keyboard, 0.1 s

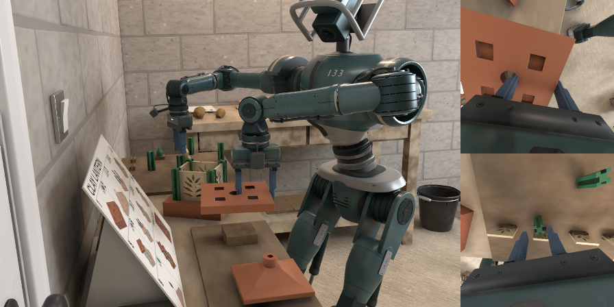R -185 368 1553, -1 100 0, -48 0 88, 38. L 52 365 1037, -1 100 -1, 100 1 6, 67. Base. Camera 479, -1 24 97, 100 3 0

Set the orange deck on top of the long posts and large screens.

L> a6 r18 w14 e2 x14
